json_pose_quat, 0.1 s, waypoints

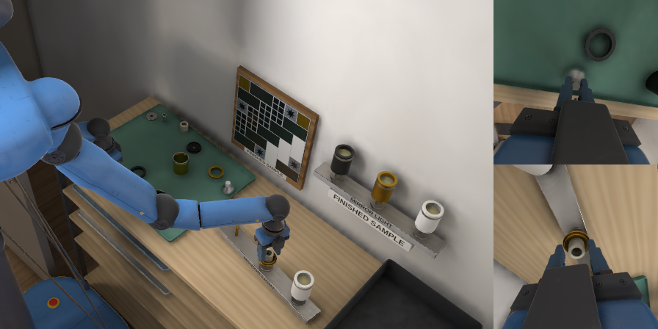R 499 -572 97, 1 0 -100, -95 31 -1, 46. L 395 55 52, 15 -1 -99, -1 -100 1, 17. Base. Camera -368 -1126 1573, 54 42 -73, 68 -73 8
{"right": {"position": [0.499, -0.572, 0.097], "rotation": [0.001, -0.585, 0.811, -0.003], "gripper": 0.046}, "left": {"position": [0.395, 0.055, 0.052], "rotation": [0.004, 0.997, -0.006, 0.075], "gripper": 0.017}, "base": [0.000, 0.000, 0.000]}

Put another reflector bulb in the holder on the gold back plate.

{"right": {"position": [0.499, -0.572, 0.108], "rotation": [0.001, -0.584, 0.812, -0.003]}, "left": {"position": [0.395, 0.055, 0.059], "rotation": [0.000, 0.997, -0.007, 0.078], "gripper": 0.012}}
